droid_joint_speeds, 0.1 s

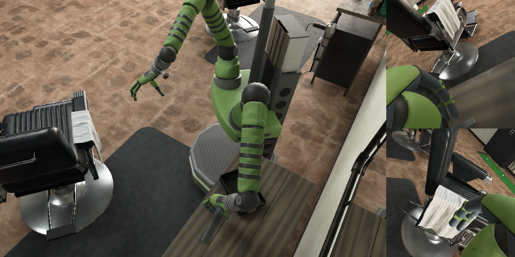R joints -41 29 2 103 -59 47 78, 550 73 977, 0 0 -100, 100 0 0, 118, tips 15 -28 141, 23 110 144, 6 110 144. L joints 38 21 -35 91 38 72 -127, 329 697 855, -7 2 -100, -77 64 6, 44, tips 15 -12 146, 23 -70 144, 6 -71 144. Torso joints 344. Camera 567 1235 2048, -14 -64 -75, -98 19 2

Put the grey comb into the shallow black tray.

[0.00, 0.00, 0.00, 0.00, 0.00, 0.00, 0.00, 0.00, 0.000, 0.000, 0.000, 0.000, 0.000, 0.000, 0.000, 0.000, 0.000, 0.03, 0.04, 0.01, 0.02, 0.03, -0.04, -0.05, 0.63, 0.000, 0.000, 0.000, 0.000, 0.000, 0.000, 0.000, 0.000, 0.000, 0.000]
